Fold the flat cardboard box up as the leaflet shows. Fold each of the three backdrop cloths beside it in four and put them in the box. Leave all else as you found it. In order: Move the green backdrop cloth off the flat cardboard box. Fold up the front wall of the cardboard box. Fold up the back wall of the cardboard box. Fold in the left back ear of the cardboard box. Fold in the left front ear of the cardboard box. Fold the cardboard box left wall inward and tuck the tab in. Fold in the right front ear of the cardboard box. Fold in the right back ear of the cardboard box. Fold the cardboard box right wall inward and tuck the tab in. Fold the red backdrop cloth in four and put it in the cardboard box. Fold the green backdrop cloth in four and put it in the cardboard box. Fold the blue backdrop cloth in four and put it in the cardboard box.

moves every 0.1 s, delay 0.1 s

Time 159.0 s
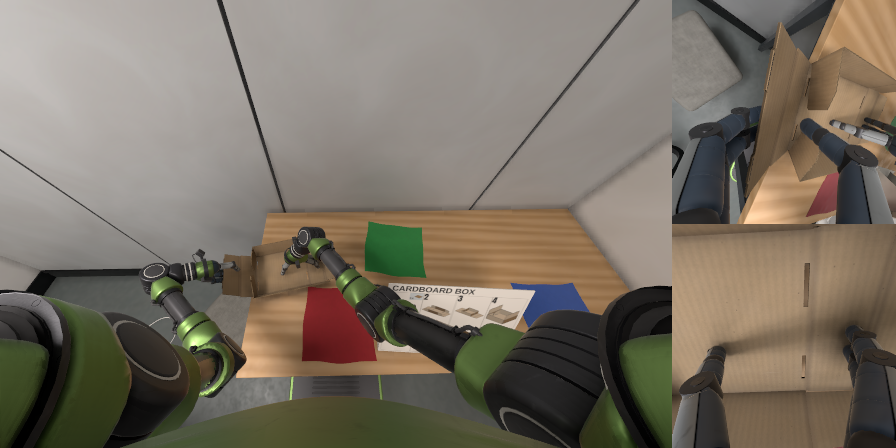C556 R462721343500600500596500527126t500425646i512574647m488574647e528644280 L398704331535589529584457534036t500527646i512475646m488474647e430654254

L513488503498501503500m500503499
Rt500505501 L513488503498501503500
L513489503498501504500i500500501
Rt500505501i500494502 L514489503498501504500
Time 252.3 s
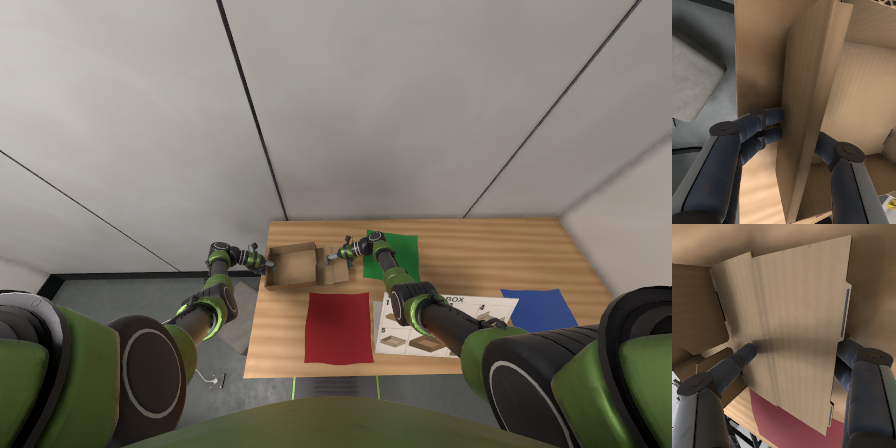C556 R499735352454588496588547507059t500461645i512538646m488538646e550645285 L425738346538593502592462507004t500514644i512493644m488493644e422643281

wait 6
L501498499
hold
hold
Lt500482491i500509497m500508497
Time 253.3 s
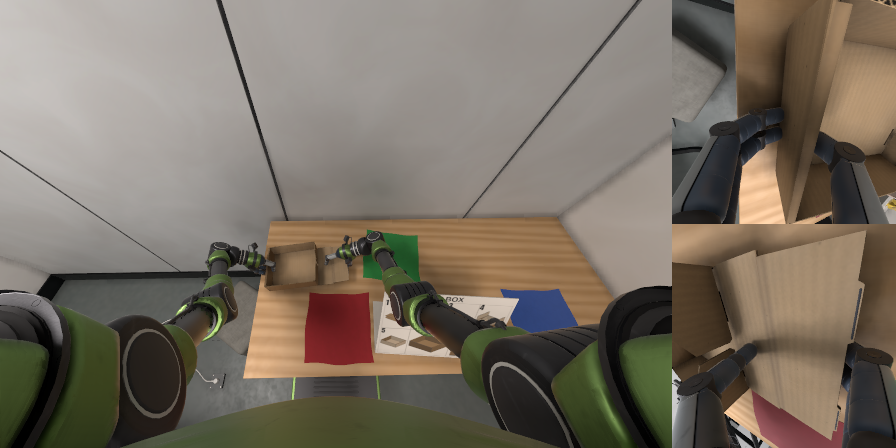C556 R498735352453588496588547507059t500461645i512538646m488538646e549645285 L425738346538593502592462507004t500514645i512492644m488493644e422644281

Lt500492497i500504499m500504499
Lt500501500i500499500m500499500
Lt500502500i500498500m500498500
Lt500502500i500497500m500497500
Lt500503499i500496500m500496500
R501499499 Lt500511500i500486501m500486501
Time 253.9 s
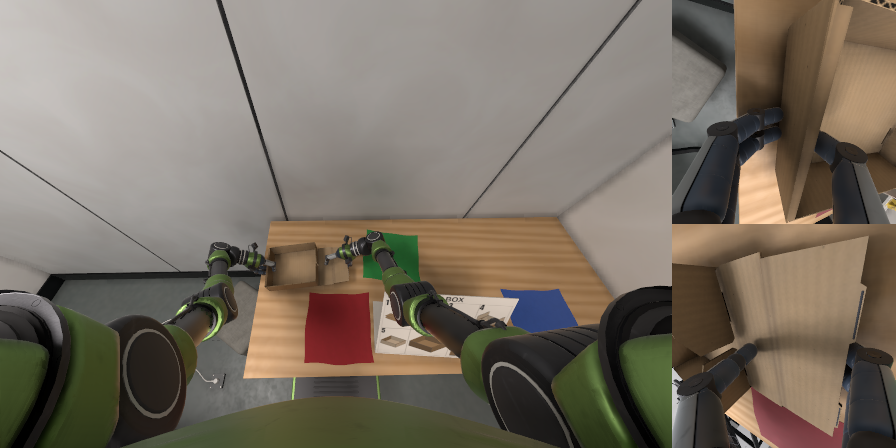C556 R498735352453588496588547507060t500461645i512538646m488538646e549645285 L425738346538593502592462507010t500517645i512490644m488490644e422644281

Lt500519500i500477502m500478502
Lt500525501i500472502m500472502
Lt500527500i500471501m500470501
Lt500528500i500466501m500467501
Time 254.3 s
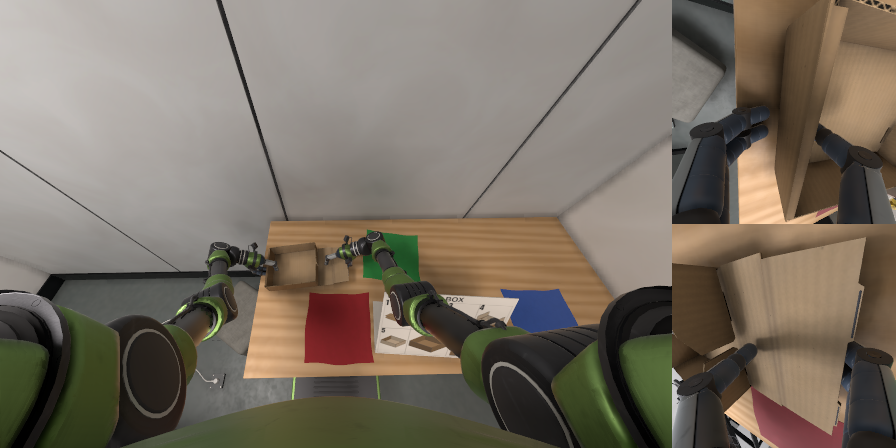C556 R498735353453588496588547507060t500461645i512538646m488538646e549645285 L425737347538592502592462507050t500538646i512471646m488471645e422644281

Lt500527500i500456498m500458499
L500504497t500524500i500448494m500450495
Li500447490m500449491
Li500451487m500453488
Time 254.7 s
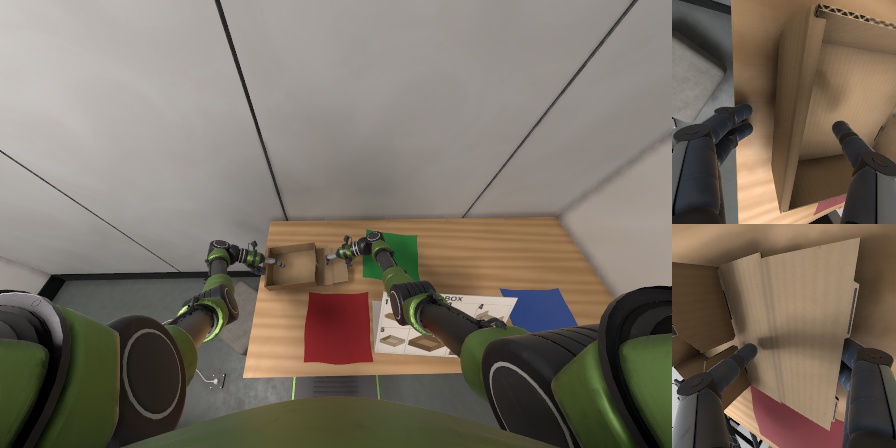C556 R498735353453588496588547507060t500461645i512538646m488538646e548645287 L425735348537593503593463507097t500568646i512454649m488454649e422644281

Lm500460486
Li500503502m500458485
Li500513507m500456483
Li500514508m500451480
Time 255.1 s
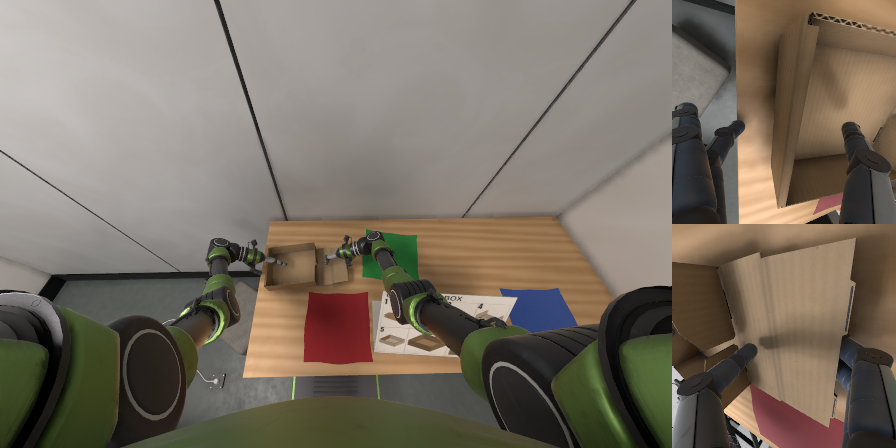C556 R498735354453588496588547507060t500461645i512538646m488538646e548644287 L424734349534594502594466508126t500575646i512412640m488448652e423645280

L500514494501501496500i500511505m500447475
L501509496501501497500m500475486
L500496500501500502500i500505501m500512506
L503494496500500507500m500522513
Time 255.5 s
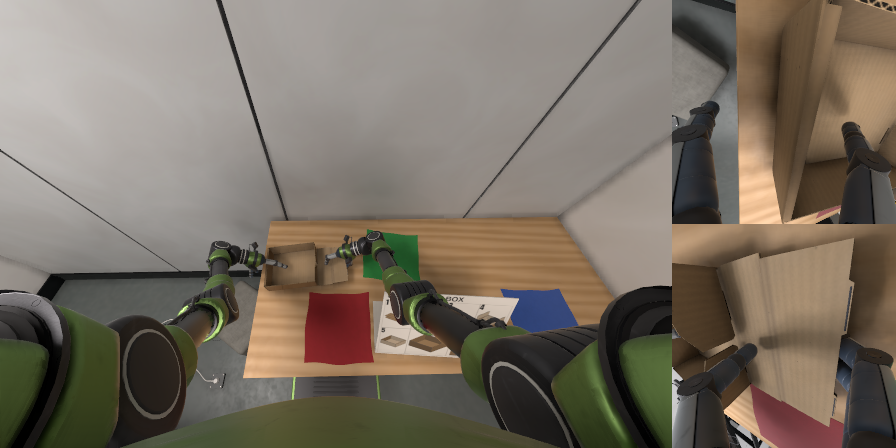C556 R499735352454588496588547507060t500461645i512538646m488538646e550645284 L426738346536593502593464507126t500575646i512425647m488403634e425645278

L505492496500500511500m500519510
L505491498499500513500m500511505
L504491499499500515500
L503492501499500515500
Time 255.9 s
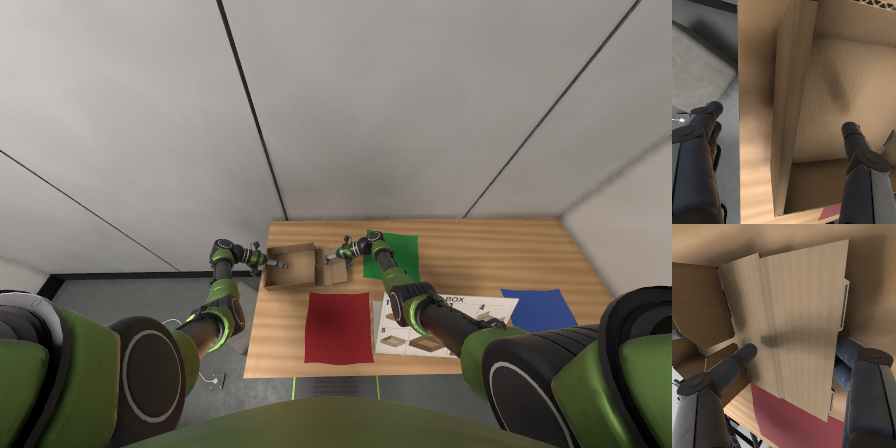C556 R498734353453588496588547507060t500461645i512538646m488538646e549645285 L425736346525597501597475508126t500575646i512427646m488425646e429649273

L503493500499500515500
L503493499499500513500
L502494498499500511500
L502495499500500508500
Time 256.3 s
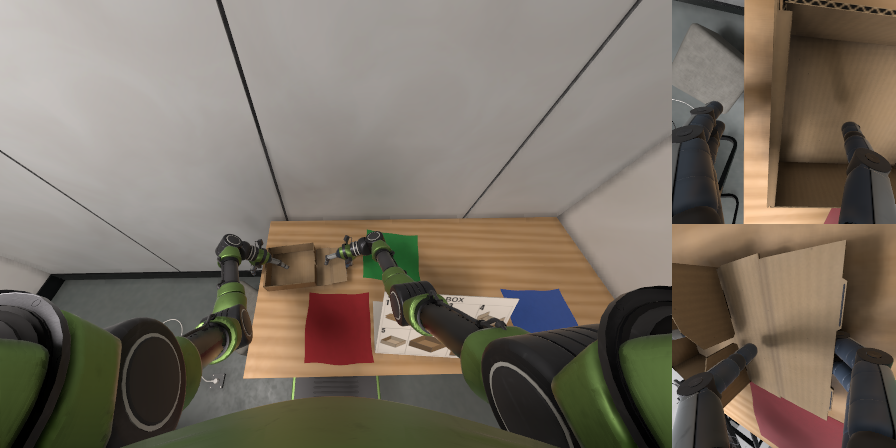C556 R498735352453588496588547507060t500461645i512538646m488538646e549645285 L426734346509600500599491508126t500575646i512426646m488426647e434651268

hold
hold
L502499500500500501500
hold
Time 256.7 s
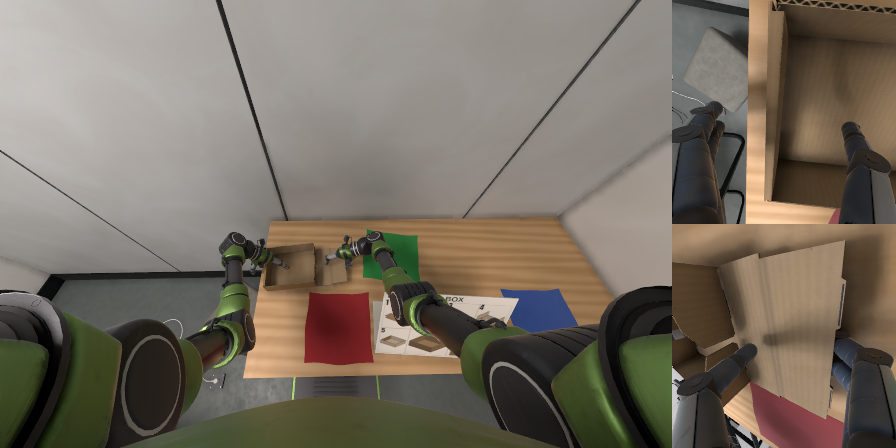C556 R498735353453588496588547507060t500461645i512538646m488538646e549645285 L426733346504600500600497508126t500575646i512426646m488426647e435651267

L504500499
L505500499
L506500499
L506499500
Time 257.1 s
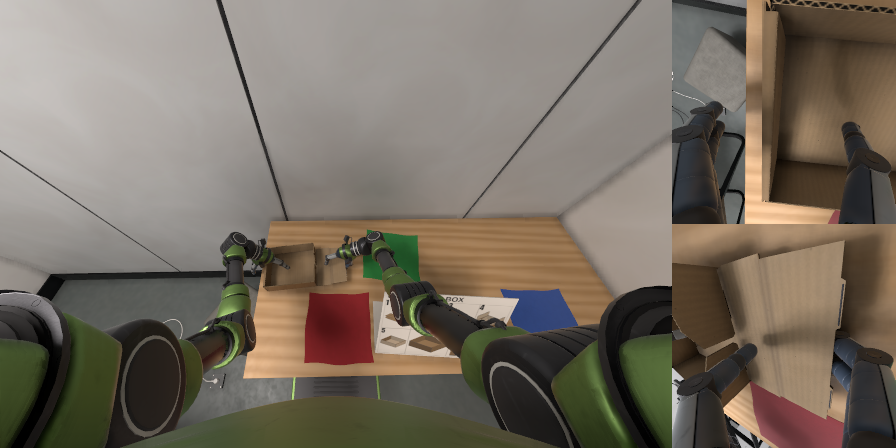C556 R498735353453588496588547507060t500461645i512538646m488538646e549645285 L427733346503600500600497508126t500575646i512426646m488426647e435651267

L507500500
L507500500500500501500
L508500499
L508500499
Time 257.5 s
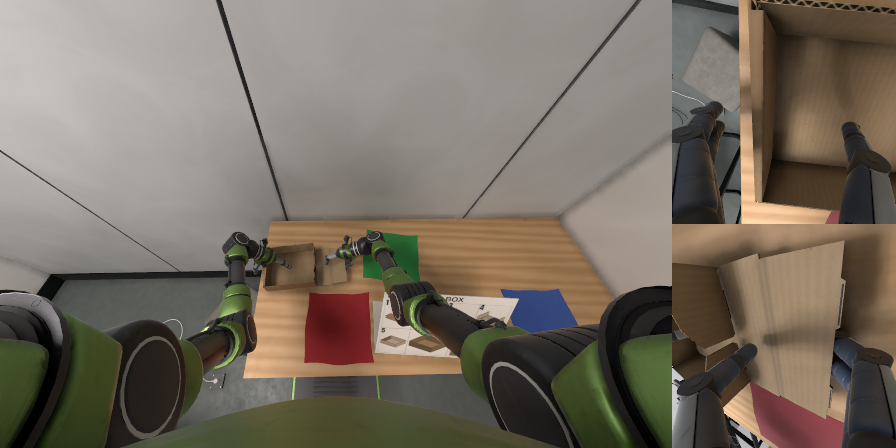C556 R498735353453588496588547507060t500461645i512538646m488538646e549645285 L429733347503600499600497508126t500575646i512426646m488426647e436652267

L509500499
L509500499
L509500500
L508500500
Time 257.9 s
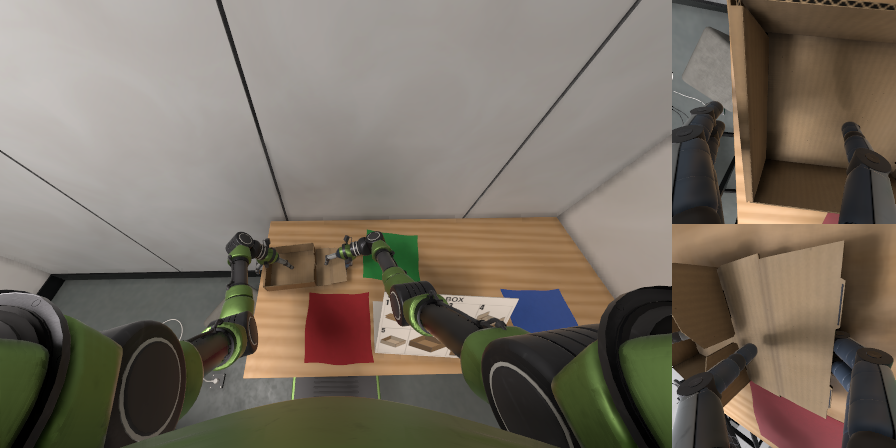C556 R498735353453588496588547507060t500461645i512538646m488538646e549645285 L432733347502600499600498508126t500575646i512426646m488426647e437652266

L507500500
L507500499500500501500
L507500499
L506500499
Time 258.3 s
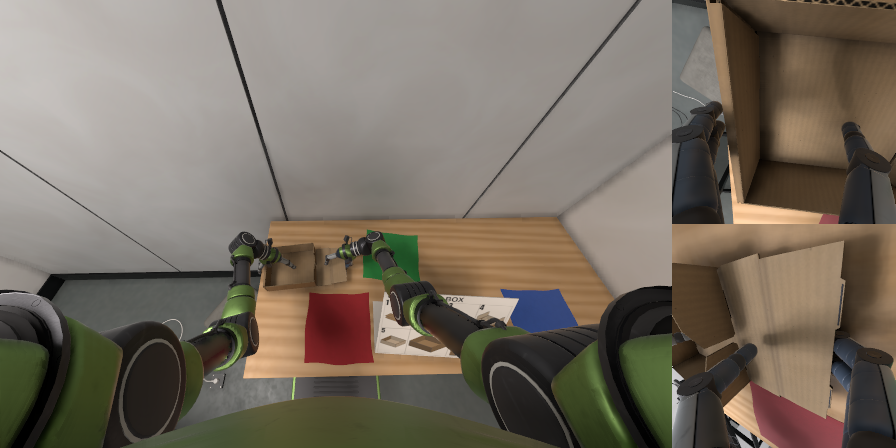C556 R498735353453588496588547507060t500461645i512538646m488538646e549645285 L434734347502600499600498508126t500575646i512426646m488426647e438652266

L505500500
L504500500
hold
L502499499
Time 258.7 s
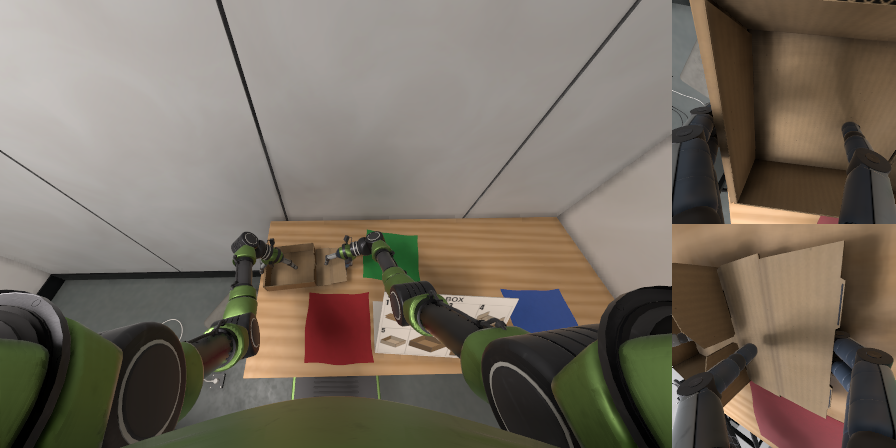C556 R498735353453588496588547507060t500461645i512538646m488538646e549645285 L436734347501600499600499508126t500575646i512426646m488426647e438652266

L502500499
L502501499
L501503499
L501505499
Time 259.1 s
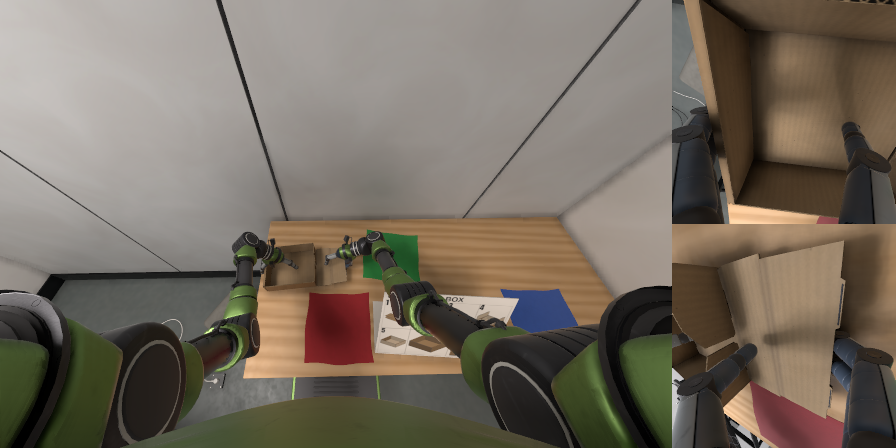C556 R498735353453588496588547507060t500461645i512538646m488538646e549645285 L436734347501600499600499508126t500575646i512426646m488426647e438652266

L501508499
L501509499
L501509499
L501509499
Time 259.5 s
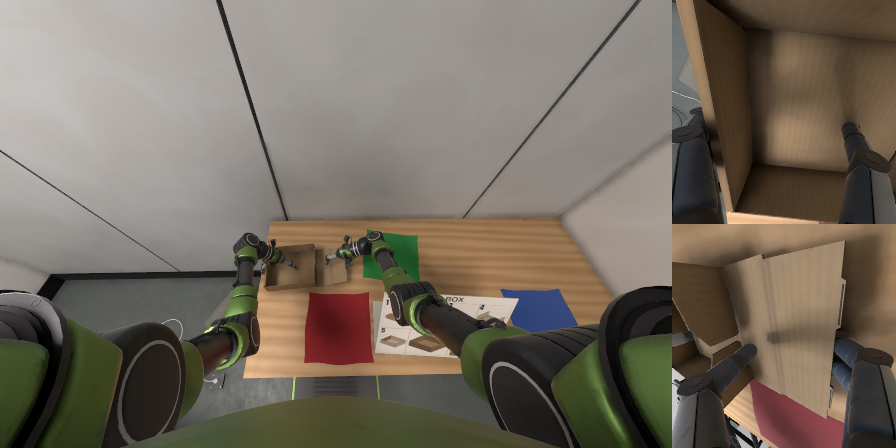C556 R498735353453588496588547507060t500461645i512538646m488538646e549645285 L436737347501600499600499508126t500575646i512426646m488425646e438652267

L501508499
L501506499i500500501
Lm500502501
Lm500503501
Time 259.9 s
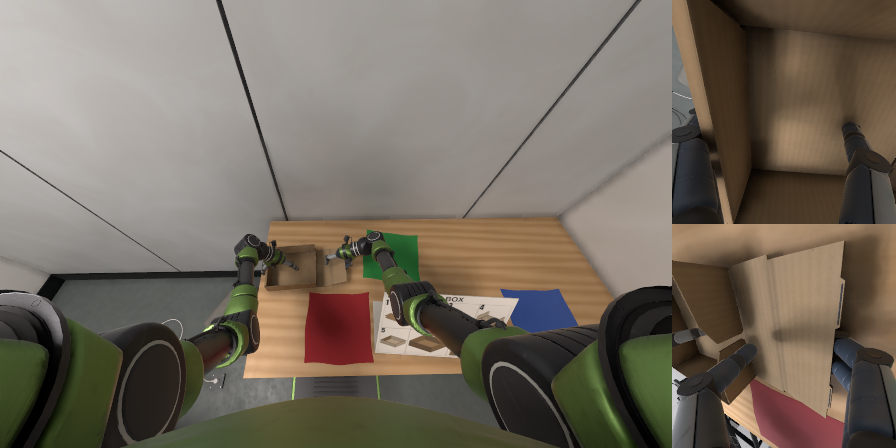C556 R498735353453588496588547507060t500461645i512538646m488538646e549645285 L436739347501600499600499508126t500575646i512424646m488424646e438651268

Li500503502
Li500504502m500503501
Li500505502
Li500505502
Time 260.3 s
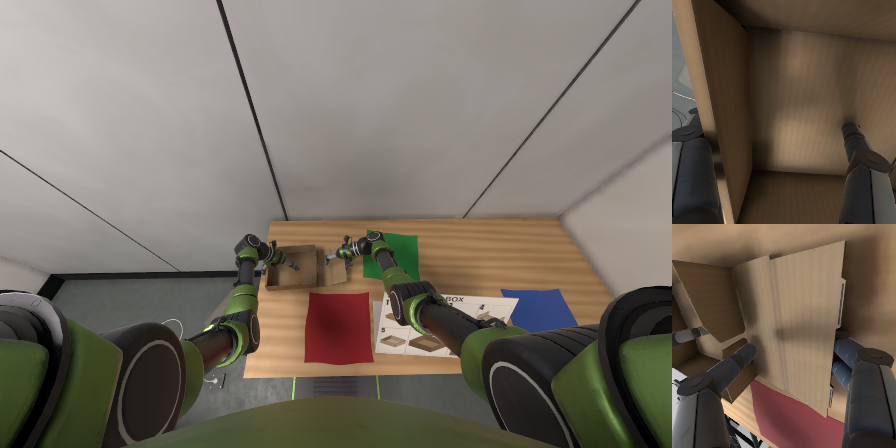C556 R498735353453588496588547507060t500461645i512539646m488539646e549645285 L436739347501600500600499508126t500575646i512424646m488427647e438651268

L501501498i500505502
Ri500499500 L500502498i500504501
Rm500499501 L499505499i500504501
Rm500498501 L498507499
Ri500498500 L497507499
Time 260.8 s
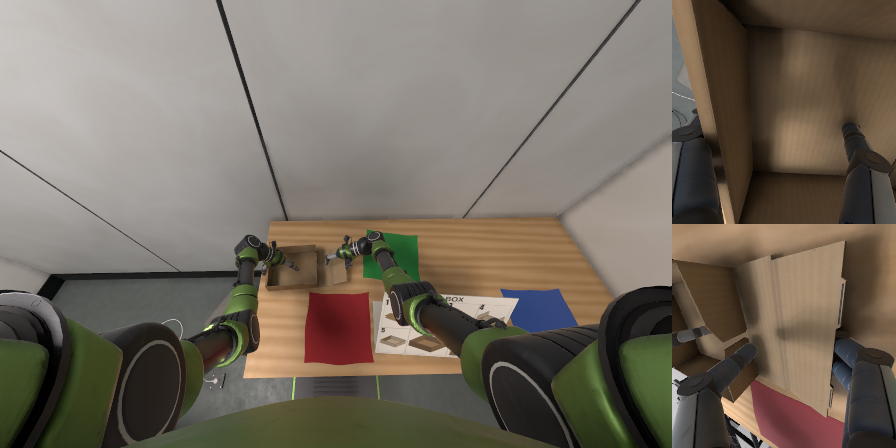C556 R498735353453588496588547507061t500461645i512539646m488539647e549645285 L436739347501600500600499508126t500575646i512427647m488427647e438651268

L497507498m500500501
Ri500498501m500498500 L497507498i500501500
L497508498
Lt500497501i500499500m500501500
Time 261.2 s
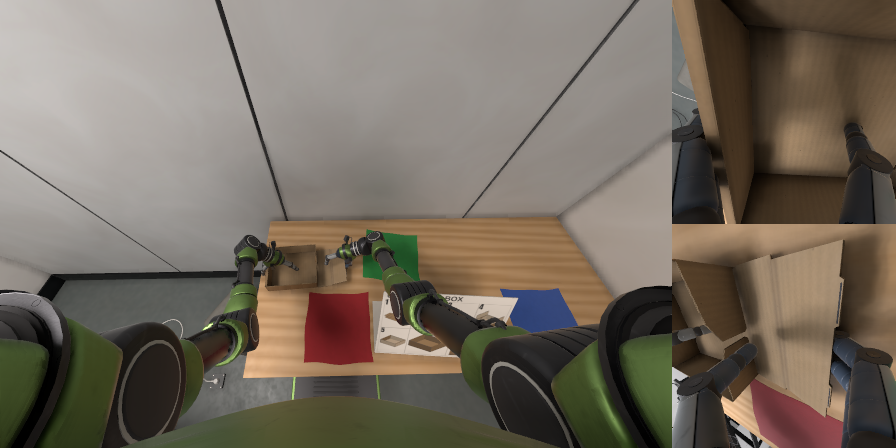C556 R498735353453588496588547507060t500461645i512538647m488538647e549645286 L435740348500600500600500508126t500578644i512428647m488426647e437651270

Ri500499500 L498508498t500496501m500501500
Rm500499499 L499508498
L499508498t500495502i500499500
Ri500499499m500499499 Lt500494502
Lt500494503
L498509498t500493503
hold
Lt500492504
Ri500501500
Rm500501500 Lt500491504
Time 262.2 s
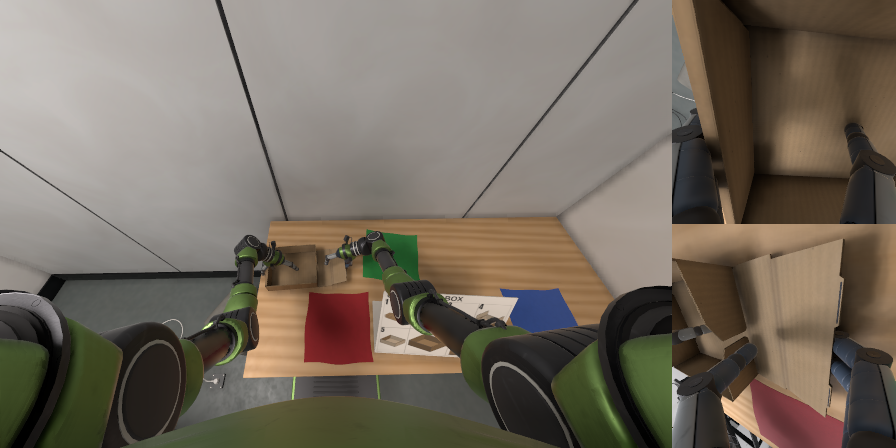C556 R498735353453588496588547507059t500461645i512537646m488537646e548645287 L435740348501600500600499508126t500577645i512426646m488425646e436651270

Lm500502501
Lt500491504i500500501
L498509498t500490504
R499497500
R498494500 Lm500503501
R497488501m500500501 Lt500490504
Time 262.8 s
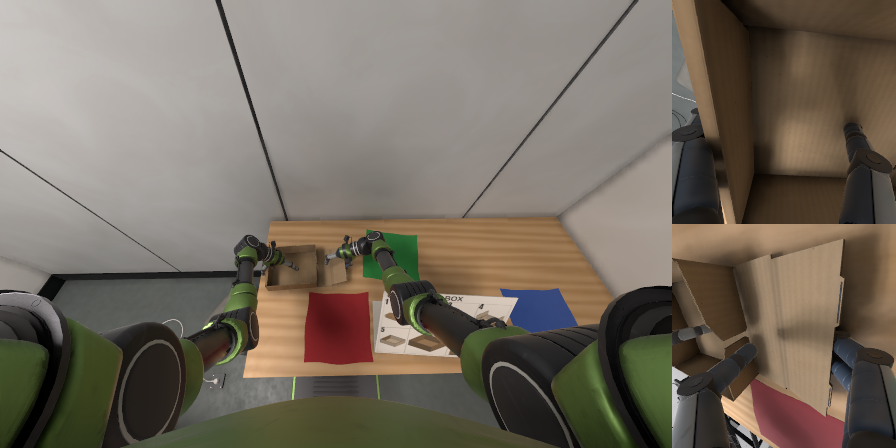C556 R498734353453588496588547507060t500461645i512538646m488538646e549645286 L435740348501600500600499508126t500577645i512425647m488425646e436651270

R495484501 Lt500489504
R494481500 Li500502501
R493480500m500499500
R493479500 Lt500488504i500503500m500504501
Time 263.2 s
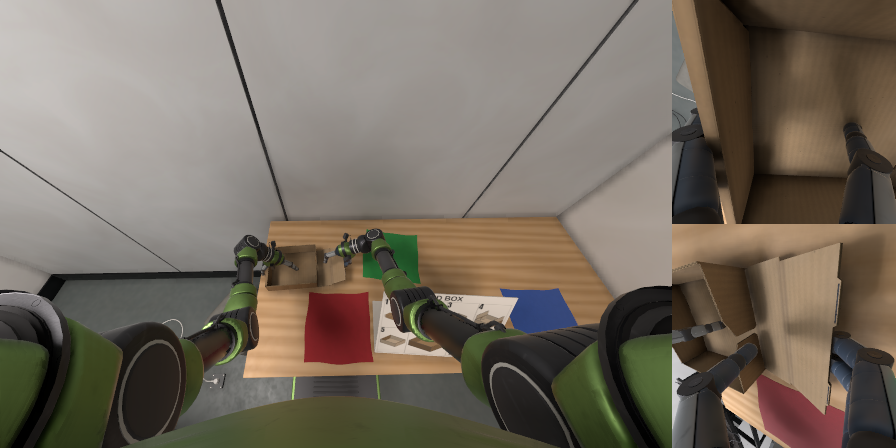C556 R496728353453588496588547507061t500461645i512539646m488539647e549647282 L435740348501600500600499508126t500576645i512424647m488425646e436651270

R492480500i500499501m500498500
R491480500
R489481499i500498500 Li500504502m500504502
R488481498 Li500504502
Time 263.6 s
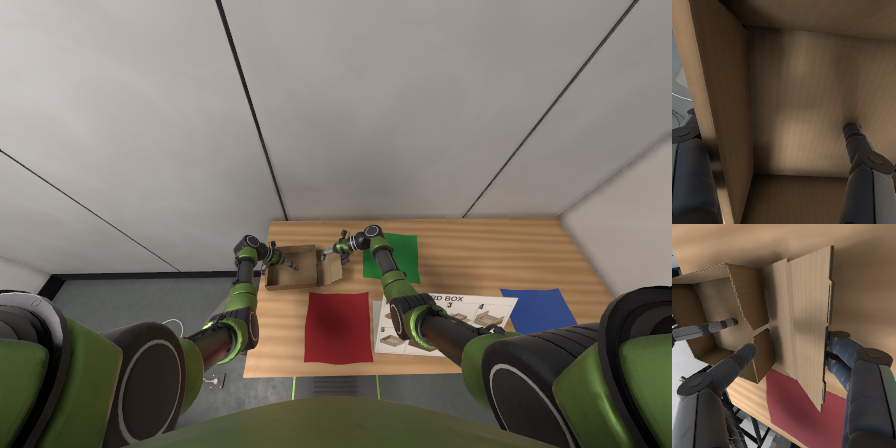C556 R494722353453588496588547507061t500461645i512539647m488539647e548649278 L435740348502600500600498508126t500576645i512424645m488425646e436651270

R487482499 Lm500505502
R486483499500500499500m500498499 Lt500488504i500505502m500505502
R485484499 Lt500488504
R483485498501500498500i500498499m500498499 Lt500488505m500505503
